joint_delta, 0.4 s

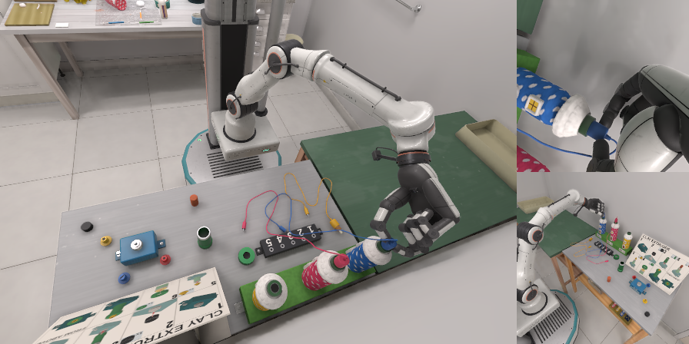R joints -20 26 62 -64 55 -41, 837 84 221, 46 -79 -41, 79 57 -21, 7, tips 24 46 154, 28 84 156, 9 64 88, -14 61 79, -31 59 72. Torso joints 155. Base. Camera 860 -307 698, -50 30 -81, 34 93 13

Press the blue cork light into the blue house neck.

R500504490505514481493t504519492i501482491m500499501r499500500l501500500 T499 B500500500
